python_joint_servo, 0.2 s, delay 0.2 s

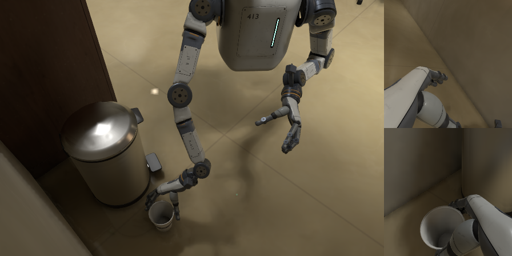R joints 42 21 -92 41 11 -69 -172, 494 -338 98, 63 -22 -75, -33 -94 0, 96, tips 15 -12 123, 21 106 124, 4 106 125, -13 107 122, -28 104 102. L joints -21 25 -32 138 -27 -40 111, 367 22 376, 50 -78 -38, -85 -53 -2, 96, tips 15 12 123, 21 -106 124, 4 -106 125, -13 -107 122, -28 -104 102. Torso joints 19. Camera 900 -224 1066, -64 0 -77, 2 100 -2
right.servo_j([0.727, 0.362, -1.600, 0.707, 0.200, -1.201, -3.006])
right.gripper.move(0.096)
right.move_thumb(0.015, -0.012, 0.123)
right.move_index(0.021, 0.106, 0.124)
right.move_middle(0.004, 0.106, 0.125)
right.move_ring(-0.013, 0.107, 0.122)
right.move_little(-0.028, 0.104, 0.102)
left.servo_j([-0.366, 0.444, -0.559, 2.407, -0.466, -0.705, 1.934])
left.gripper.move(0.096)
left.move_thumb(0.015, 0.012, 0.123)
left.move_index(0.021, -0.106, 0.124)
left.move_middle(0.004, -0.106, 0.125)
left.move_ring(-0.013, -0.107, 0.122)
left.move_little(-0.028, -0.104, 0.102)
torso.move(0.019)

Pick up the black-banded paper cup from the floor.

right.servo_j([0.729, 0.356, -1.598, 0.690, 0.201, -1.192, -3.013])
right.gripper.move(0.088)
right.move_thumb(0.015, -0.004, 0.124)
right.move_index(0.021, 0.096, 0.126)
right.move_middle(0.004, 0.099, 0.125)
right.move_ring(-0.012, 0.099, 0.122)
right.move_little(-0.028, 0.099, 0.105)
